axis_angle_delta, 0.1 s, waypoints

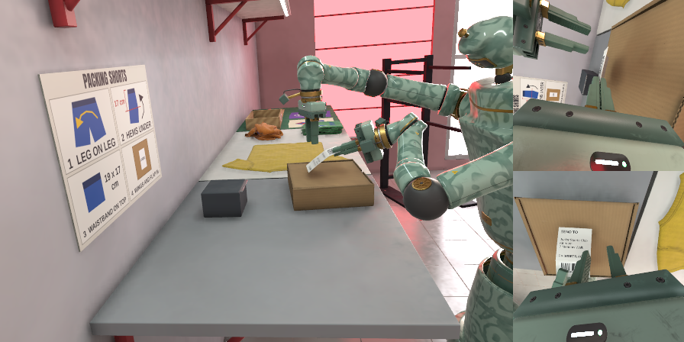R 651 -123 164, 0 1 -100, 34 -94 0, 31. L 581 -50 139, 91 -27 -32, -34 -2 -94, 0. Base. Camera 690 1085 435, 12 -95 -29, -99 -10 -7

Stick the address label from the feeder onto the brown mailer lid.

right position: 0.1 1.5 -0.2; rotation: 0.00 -0.01 -1.00 4.6
left position: 0.0 -0.1 0.0; rotation: -0.18 -0.74 -0.64 0.1; gripper: 0.4
base: 0.0 0.1 0.0
